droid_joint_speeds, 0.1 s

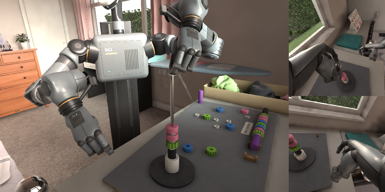R joints 39 43 -28 100 59 -71 42, 644 -129 172, -15 40 -90, 98 15 -9, 30, tips 17 15 108, 27 78 109, 6 44 75, -13 40 66. L joints 68 56 -38 104 77 -81 56, 622 85 362, -14 -34 -93, -98 16 9, 8, tips 18 -28 108, 25 -61 109, 6 -45 66, -13 -42 58. Torso joints 607. Base. Camera 1114 -111 489, -92 20 -34, 23 97 -5

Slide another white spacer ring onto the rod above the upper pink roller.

[0.00, 0.00, 0.00, 0.00, 0.00, 0.00, 0.00, 0.69, 0.000, 0.000, 0.000, 0.000, 0.000, 0.000, 0.000, 0.000, 0.000, 0.000, 0.000, 0.000, -0.29, 0.01, -0.09, 0.17, -0.21, 0.22, 0.05, 1.00, 0.000, 0.000, 0.000, 0.000, 0.000, 0.000, 0.000, 0.000, 0.000, 0.000, 0.000, 0.000, 0.001, 0.000, 0.000, 0.00]
